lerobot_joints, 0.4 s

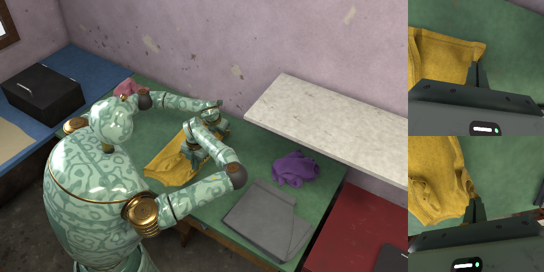R joints 115 19 -97 106 -114 108 33, 452 -53 83, -6 -9 -99, 30 -95 7, 3. L joints 101 12 -89 67 -139 91 47, 694 56 49, 38 0 -92, 26 -96 11, 2. Torso joints 194. Base. Camera -134 -846 1296, 43 54 -72, 78 -63 0
{"right_j1.pos": 115.1, "right_j2.pos": 19.3, "right_j3.pos": -97.3, "right_j4.pos": 106.1, "right_j5.pos": -113.6, "right_j6.pos": 108.2, "right_j7.pos": 33.4, "right_grip.pos": 3, "left_j1.pos": 101.3, "left_j2.pos": 11.6, "left_j3.pos": -88.8, "left_j4.pos": 66.8, "left_j5.pos": -139.4, "left_j6.pos": 90.7, "left_j7.pos": 47.0, "left_grip.pos": 2, "t1.pos": 194.3, "forward.pos": 0.0, "left.pos": 0.0, "turn_left.pos": 0.0}

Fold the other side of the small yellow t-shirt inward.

{"right_j1.pos": 117.1, "right_j2.pos": 12.0, "right_j3.pos": -96.5, "right_j4.pos": 103.2, "right_j5.pos": -112.9, "right_j6.pos": 111.0, "right_j7.pos": 36.4, "right_grip.pos": 5, "left_j1.pos": 99.9, "left_j2.pos": 18.4, "left_j3.pos": -85.9, "left_j4.pos": 74.3, "left_j5.pos": -138.4, "left_j6.pos": 87.7, "left_j7.pos": 47.6, "left_grip.pos": 0, "t1.pos": 194.3, "forward.pos": 0.0, "left.pos": 0.0, "turn_left.pos": 0.0}
